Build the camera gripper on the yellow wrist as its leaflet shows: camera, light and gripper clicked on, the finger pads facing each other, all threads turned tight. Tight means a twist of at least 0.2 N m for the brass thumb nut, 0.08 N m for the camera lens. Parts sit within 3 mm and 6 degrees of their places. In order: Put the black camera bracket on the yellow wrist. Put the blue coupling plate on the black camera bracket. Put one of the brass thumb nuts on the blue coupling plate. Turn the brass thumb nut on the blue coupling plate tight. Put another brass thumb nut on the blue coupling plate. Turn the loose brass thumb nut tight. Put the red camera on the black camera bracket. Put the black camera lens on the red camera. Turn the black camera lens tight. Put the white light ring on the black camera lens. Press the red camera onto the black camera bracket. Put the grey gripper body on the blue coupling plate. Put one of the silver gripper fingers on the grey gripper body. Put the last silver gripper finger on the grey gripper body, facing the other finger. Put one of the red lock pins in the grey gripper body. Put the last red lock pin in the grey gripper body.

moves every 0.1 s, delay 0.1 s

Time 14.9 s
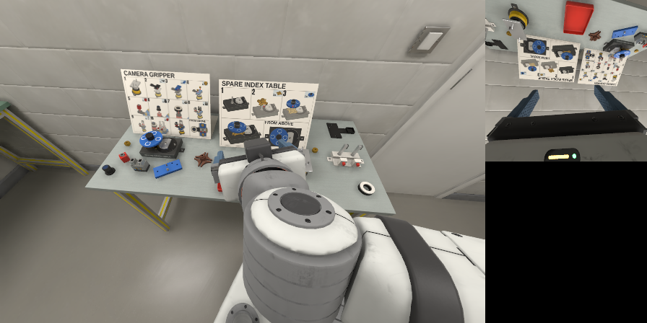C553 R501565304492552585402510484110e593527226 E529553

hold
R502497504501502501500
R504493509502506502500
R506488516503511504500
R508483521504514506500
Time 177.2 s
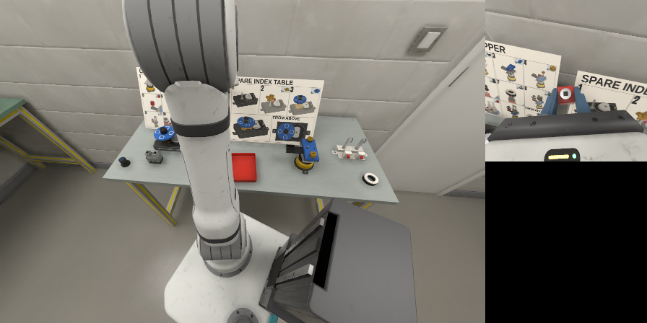C552 R477595430495554584598485515029e483516301 E438552

R557506486500505499500
R556509483500505499500
R554510479499505499500
R551512475498505500500
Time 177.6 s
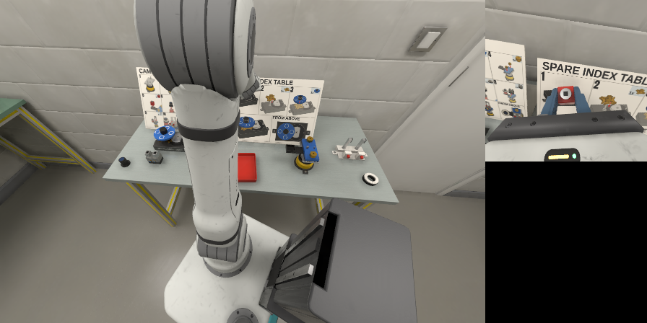C552 R501597425502553585598484508029e487516299 E438552

R548513471497505501500
R545515467496504502500
R543517464495504502500
R539519461495504503500
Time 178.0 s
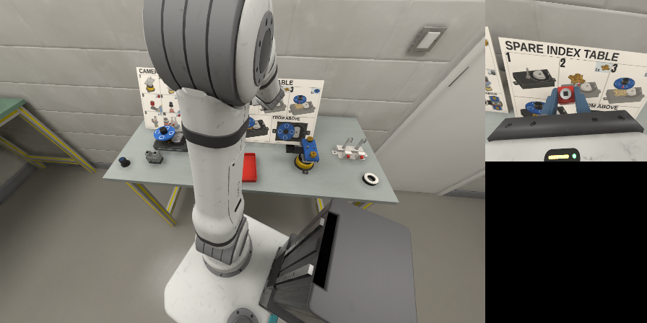C552 R521603413507556582599485502029e490515296 E438552

R534521458494504504500
R531521455492504505500
R527522453491504506500
R523523451491505507500
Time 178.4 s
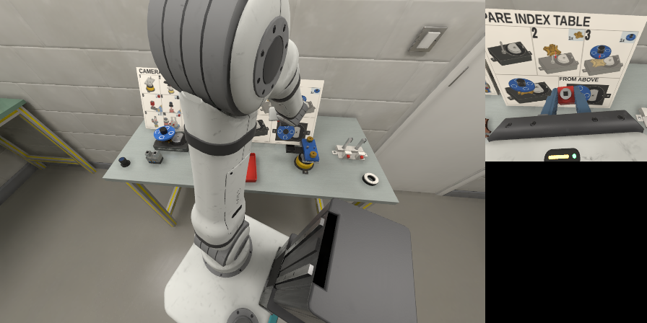C552 R536611396508564577599490498029e492515292 E438552

R518524452491505507500
R513524459492504506500
R507523475
R503518490498501501500
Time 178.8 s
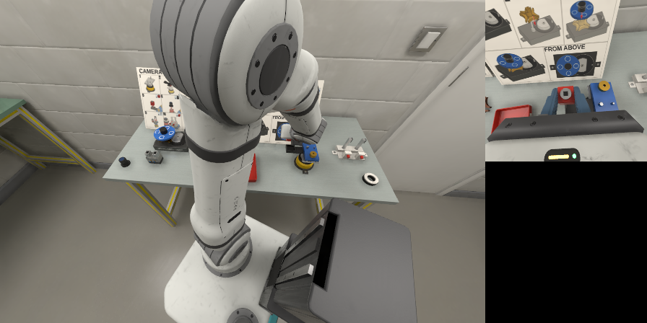C552 R545621377506573568600499492029e494515290 E438552

R500510498
hold
hold
hold
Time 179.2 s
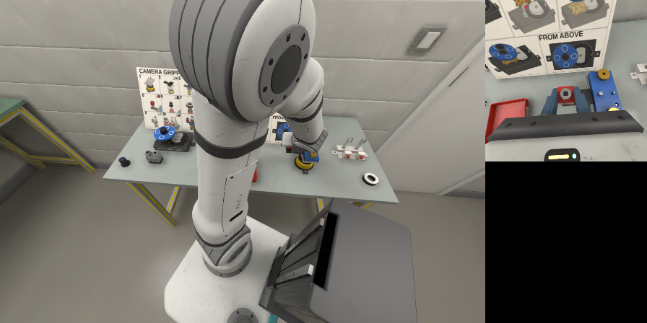C552 R545626375506574567600500492029e496515291 E438552

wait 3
R503504501
R505507501
R504506501
R501501500500500499500
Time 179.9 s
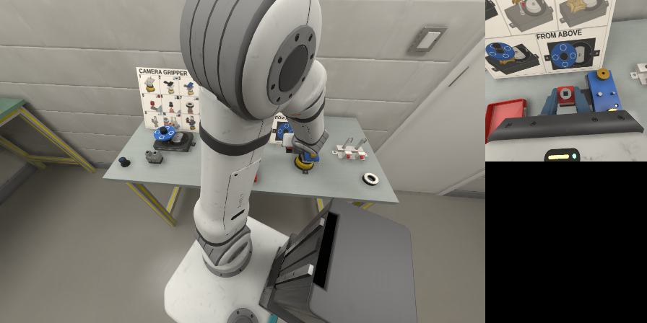C552 R547628375506574567600500492029e498516292 E438552

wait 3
R500500500
hold
hold
R500502501
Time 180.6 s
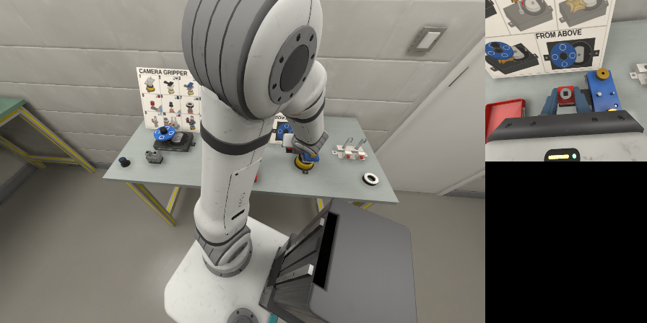C552 R547628375506574567600499492029e498516293 E438552

R500503501
R500504501
R500504500
hold
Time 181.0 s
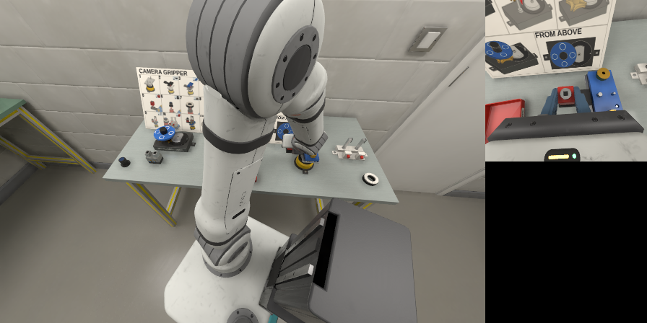C552 R547629375506574567600499492029e499516294 E438552

hold
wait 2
R500500500
hold
hold
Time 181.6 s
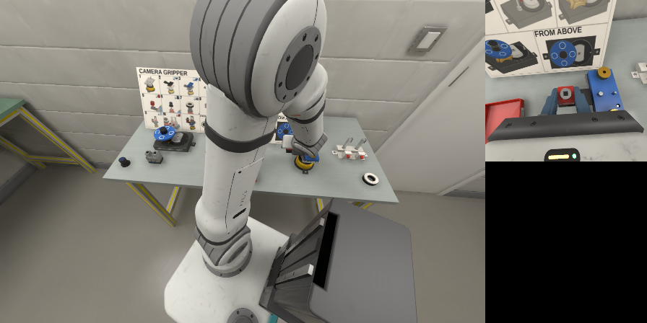C552 R547630375506574567600499492029e500516294 E438552

R500501500
R500503500
R500505500
R500506500
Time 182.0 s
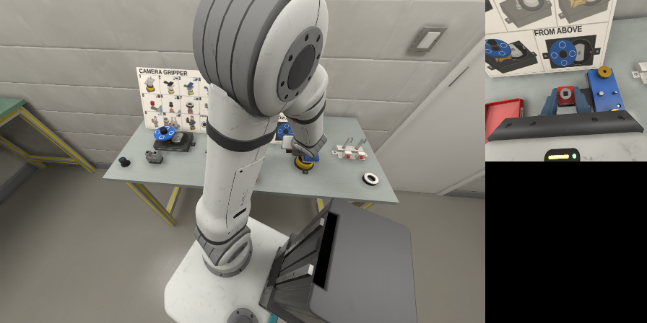C552 R547631375506574567600499492029e500516295 E438552

R500507500
R500509500
R500510501
R500509501
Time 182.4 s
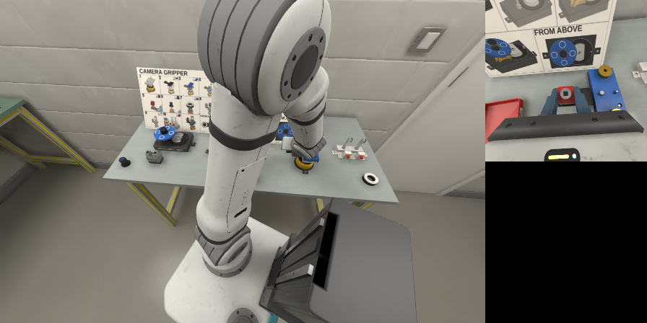C552 R547631375506573568600499492029e501517296 E438552

hold
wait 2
R500504501
R500499501
R500498500
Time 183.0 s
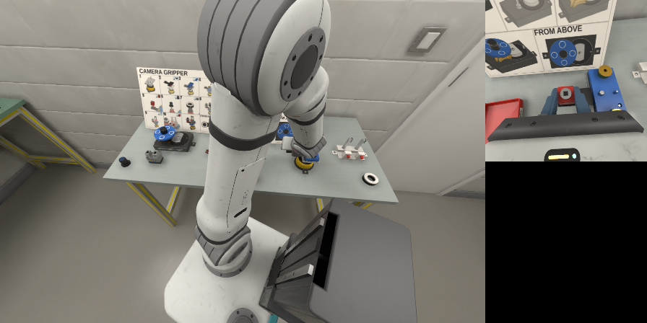C552 R547631375506574567600499492029e501516295 E438552

hold
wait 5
R500499500
R500500501499500500513
R500501501
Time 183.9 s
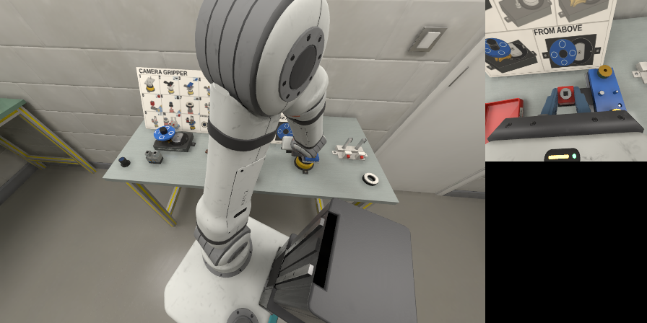C552 R547631375506574567600499492029e500516295 E438552

hold
hold
R500499499500500500500
R499492496
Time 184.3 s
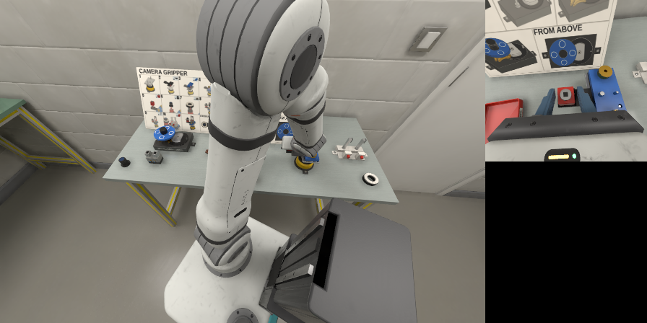C552 R547631375506574567600499492042e501517295 E438552

R499483493
R499475492
R501471495501500499500
R504469506502499496500
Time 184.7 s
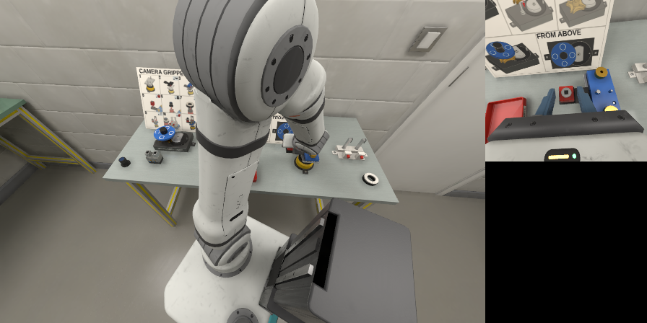C552 R547625373507574567600499491042e496515290 E438552

R507467518504499493508
R508464530506498491500
R508460537508498489500
R506456540509498489500
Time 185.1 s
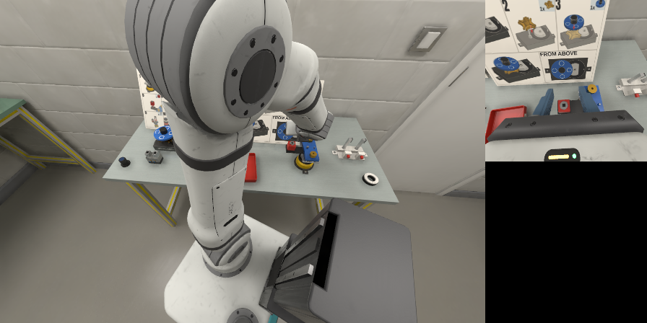C552 R549611379512569571599491493050e490514286 E438552

R503454540509499489500
R499455541509499489500
R496458542509500490500
R492462544508500491500
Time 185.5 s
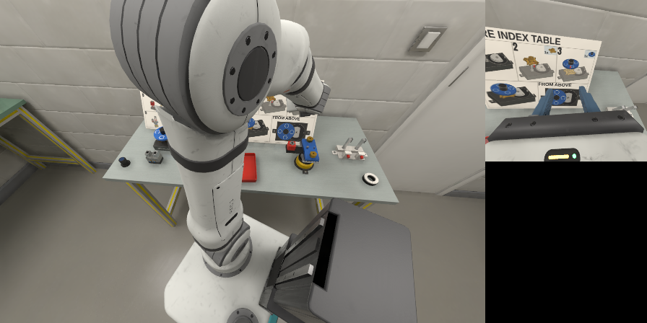C552 R550593396520557579597476493050e489514286 E438552

R487465545507501491500
R481468546505501492500
R476471545504501493500
R471476544503501494500
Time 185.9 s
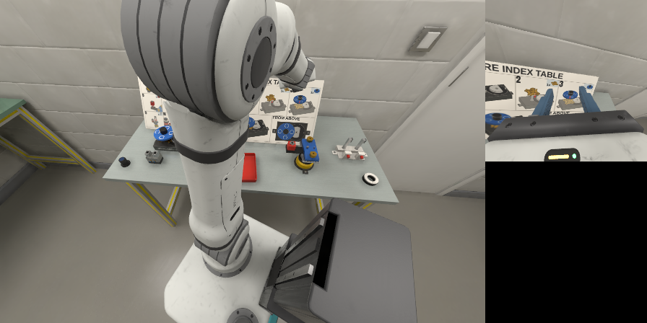C552 R545578415528547584593465489050e489515290 E438552

R466479542502502495500
R461484539500502497500
R457489535498501498500
R453494530496500499500
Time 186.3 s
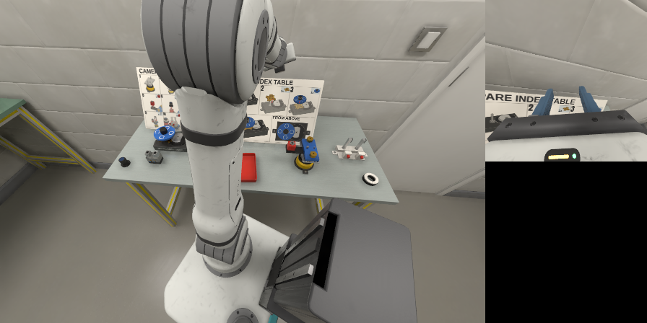C552 R531570432533543584590459485050e489516298 E438552

R450499526495500499500
R447502522495499499500
R445505518494498500500
R444508513492498501500
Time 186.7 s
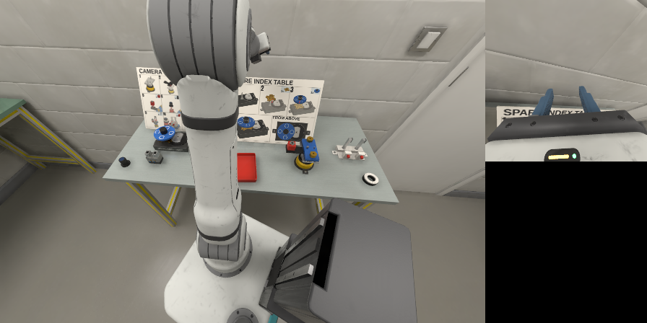C552 R510569443534548581589457488050e486517306 E438552

R444509509491498501500
R443511506491497501500
R443511502491496501500
R443513499490496501500
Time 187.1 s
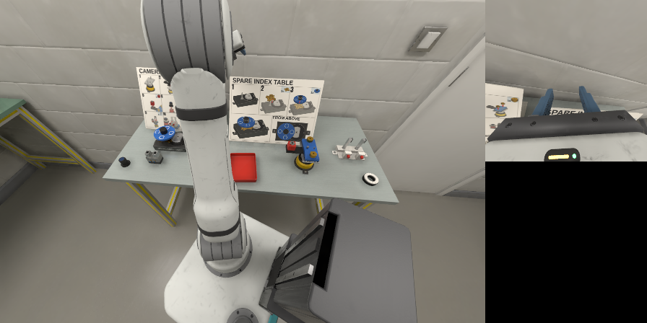C552 R486573447531558575590457497050e480520313 E438552

R443513496490495501500
R443514493490494501500
R443514490490494501500
R443514487490494501500
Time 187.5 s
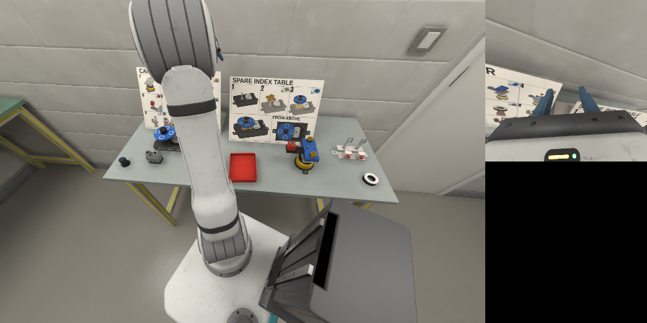C552 R465578445526568569590458507050e473522317 E438552

R444515485489493501500
R445515482489492501500
R446515481489492501500
R447516479489492501500
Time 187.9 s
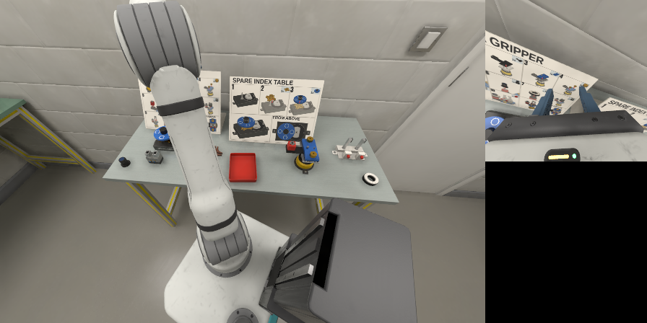C552 R439584438519579559589461524050e466524321 E438552

R448517477489492501500
R449517474490491501500
R450517472490491500500
R451517470489491500500
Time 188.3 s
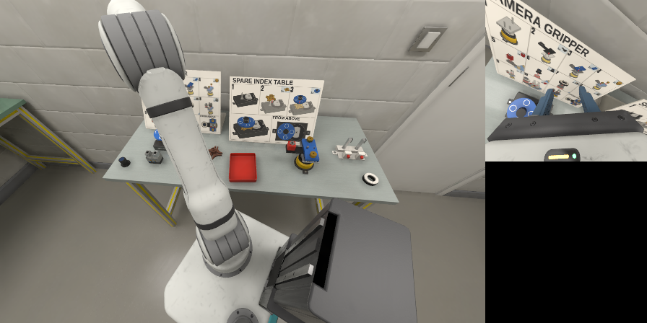C552 R417591428512587548585467540050e459527322 E438552

R452518469489490500500
R453519468489490501500
R455521467490490501500
R457523466490490500500
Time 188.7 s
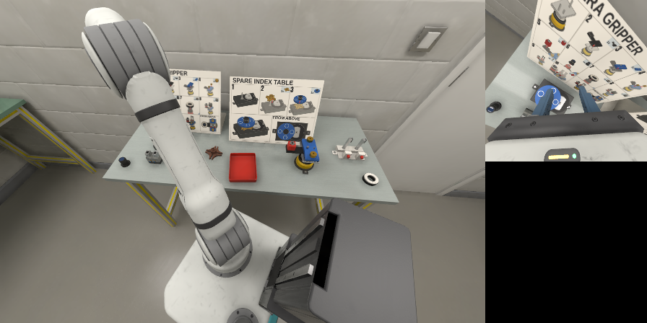C552 R397599415506593535579474556050e451530323 E438552

R458525465490490500500
R461527465490490500500
R464531466491490500500
R467535466492491500500
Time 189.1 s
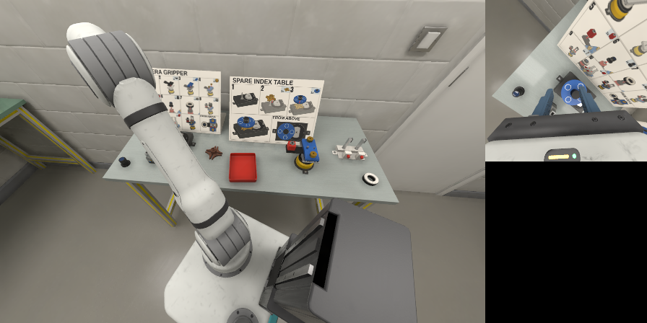C552 R380609400503597522569482570050e442534323 E438552

R469538466492491501500
R471538465492491501500
R474537464492492500500
R476536464493492500500
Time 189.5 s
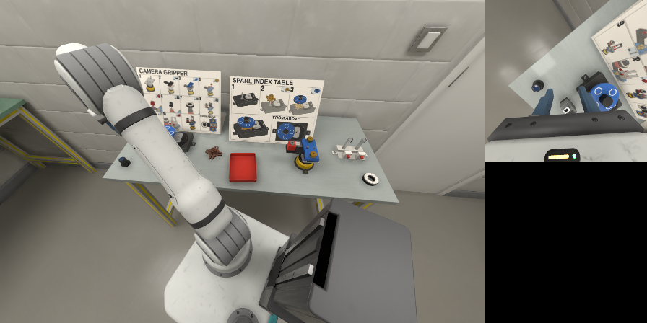C552 R368622388500599512561490579050e435538323 E438552

R479534465493492500500
R484527472494494500500
R489518481496496500500
R495509490
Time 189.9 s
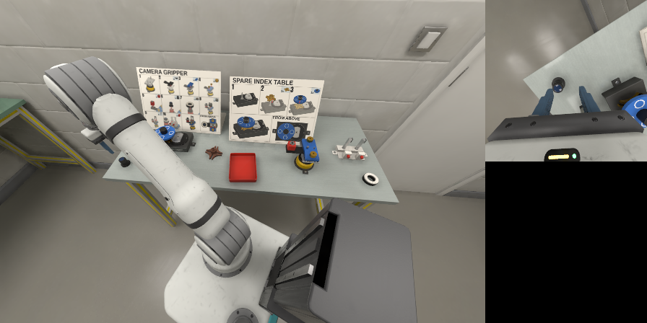C552 R358638372501600502550498586050e427543322 E438552

R499502496
hold
hold
hold
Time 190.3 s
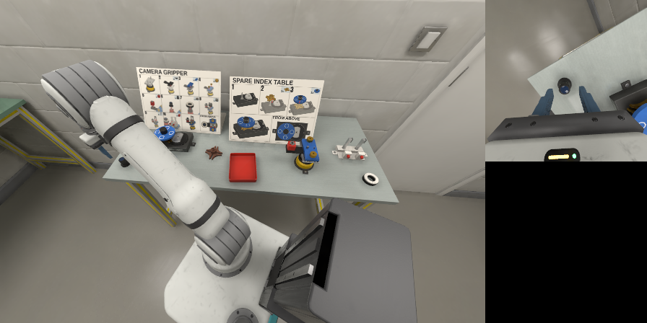C552 R357640369500600500549500587050e426544322 E438552

R502508497
R504516495
R505520494
R504518494
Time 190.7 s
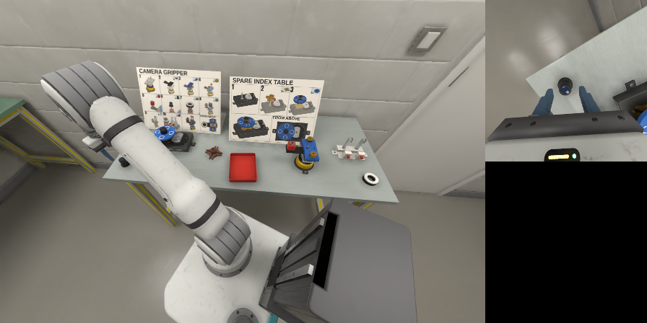C552 R358645368500600500549500587050e426544322 E438552

R503516496
R502514498
R501512499
R500510500
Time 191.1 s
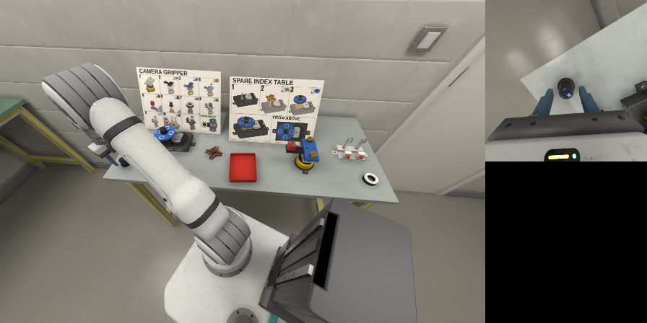C552 R359651367501600500549500587050e425545322 E438552

R500506500
hold
hold
R500500500500500500460
R500500500500500500460
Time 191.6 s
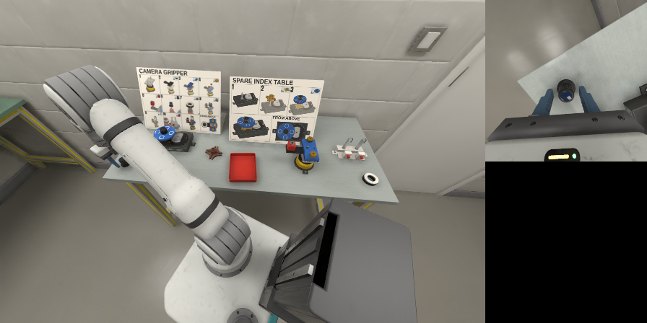C552 R359653367500600500549500587050e424546323 E438552

R500500500500500500460
R500499500500500501460
R500500500500500500467
R500500500500500500500
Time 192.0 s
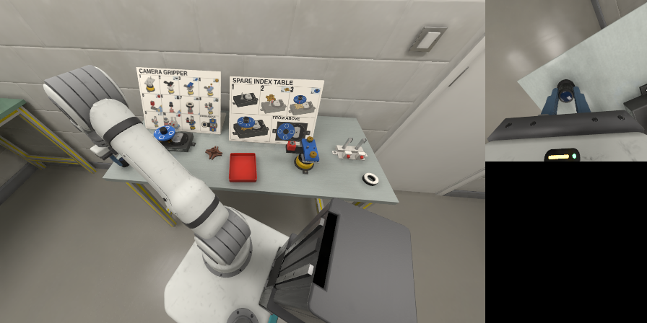C552 R359653367500600500549500587028e424546323 E438552

hold
hold
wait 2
R502489502500501500500
R505478505500502500500
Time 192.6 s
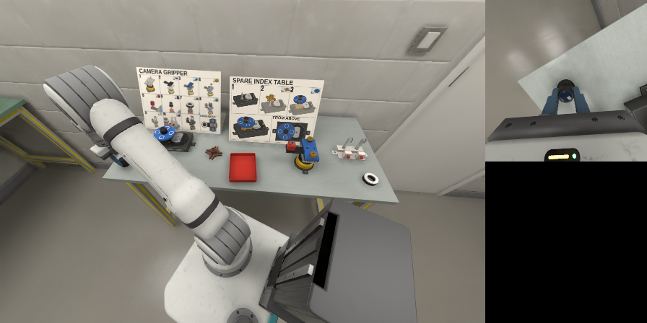C552 R359654367500600500549500587027e424546323 E438552

R513472514500504500500
R522473523500506500500
R530472530500508500500
R535470532500510500500
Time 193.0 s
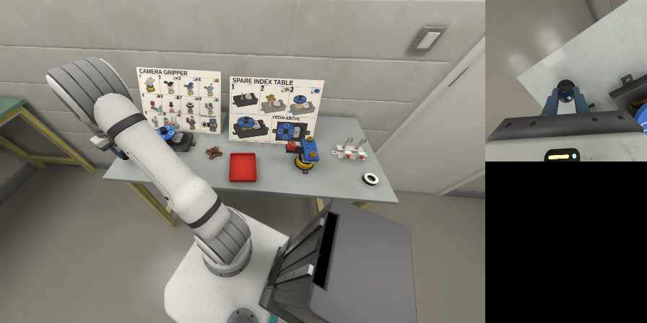C552 R363645371500600500553500585027e429542323 E438552

R538469532500510500500
R540470531500510499500
R542471529500510499500
R544473528500511500500
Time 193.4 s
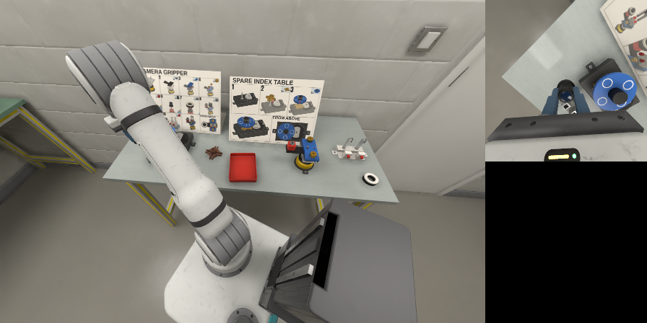C552 R377633384499600500564501577027e440537326 E438552

R547477526500511500500
R549480525500511499500
R551484523500512499500
R552486522501512500500
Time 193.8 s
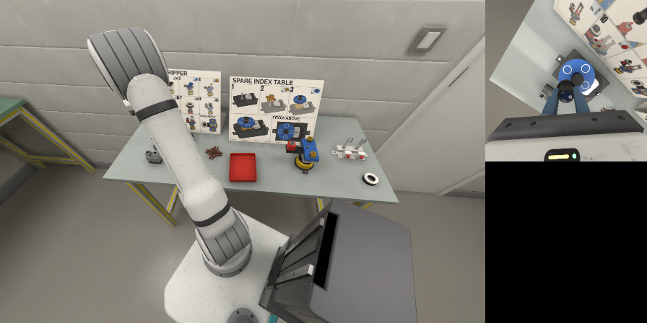C552 R398622397500600499576501565027e450532327 E438552

R554488519501512500500
R555489517500512499500
R556491514500513499500
R556492512500513500500
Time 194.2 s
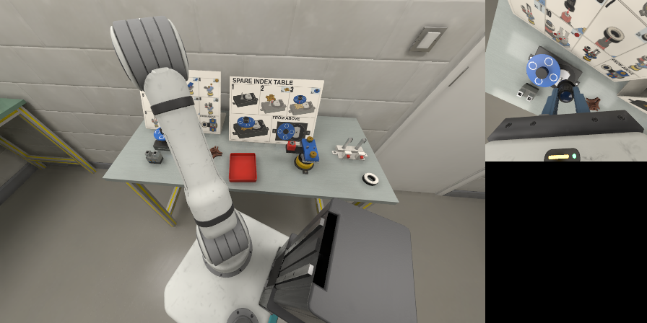C552 R417617404499600500585500552027e460529327 E438552

R557493509500512500500
R558494508500512499500
R558496505500513499500
R558497502500513500500
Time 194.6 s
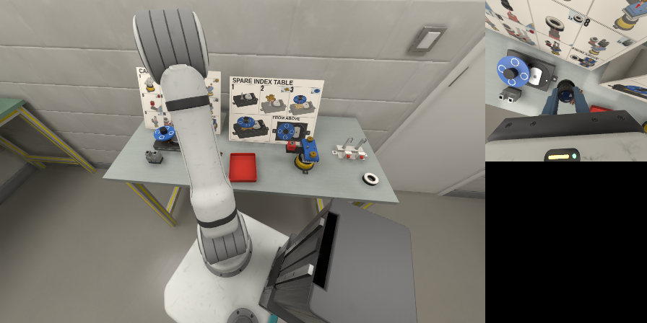C552 R444614410500600500594500534027e470526326 E438552

R558497499500513500500
R558498496500513499500
R558498494500514499500
R558499491500514499500
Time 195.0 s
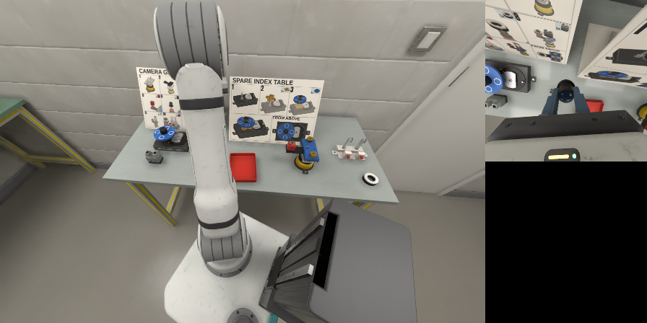C552 R468613410499600500599501515027e479524323 E438552

R557499488500514500500
R556499485500513500500
R555500482500514499500
R555500480500514499500
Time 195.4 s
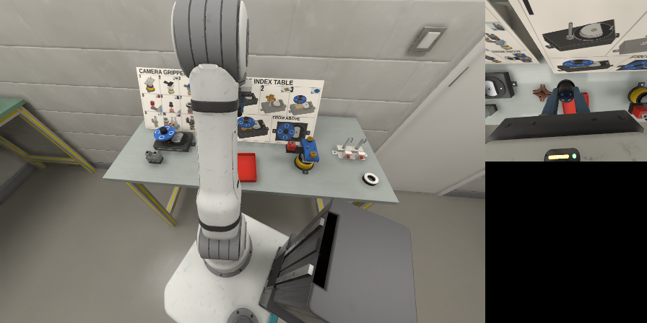C552 R491612406499600500600501495027e487522319 E438552

R554500477499514499500
R553500475499514500500
R550500472500514500500
R549500469500515499500
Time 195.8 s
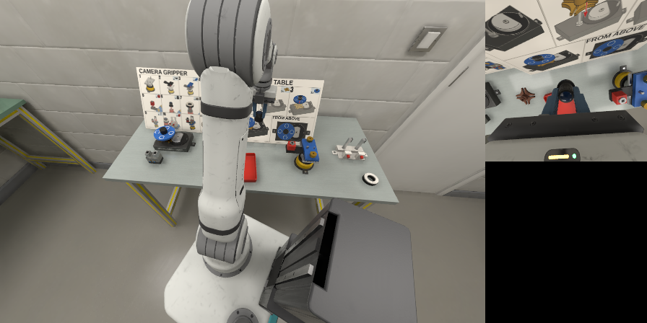C552 R514613397499600500597501475027e493520314 E438552

R548500466500515499500
R546501464500515499500
R542502462499514500500
R537503464499513500500
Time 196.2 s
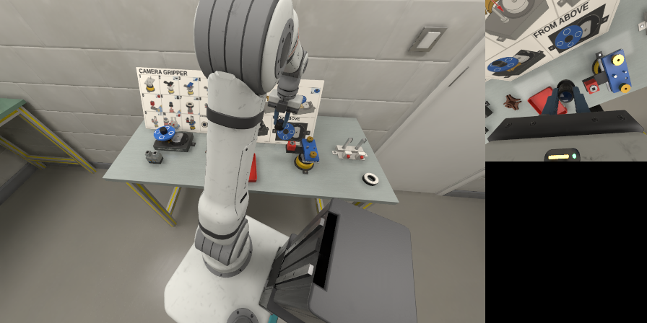C552 R534613384500600501589501455027e497519307 E438552

R525510476500509499500
R512515487500505499500
R503511496
hold
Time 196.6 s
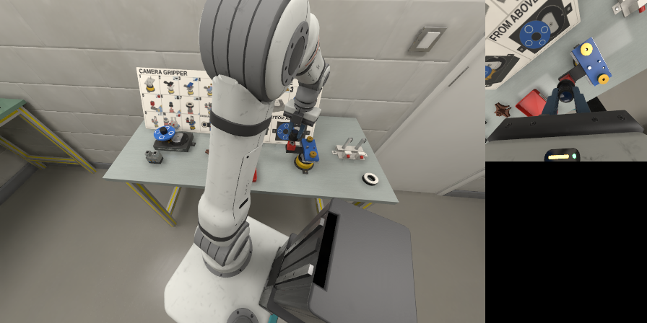C552 R545616373500600501583500443027e500518304 E438552

hold
hold
hold
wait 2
R499503500
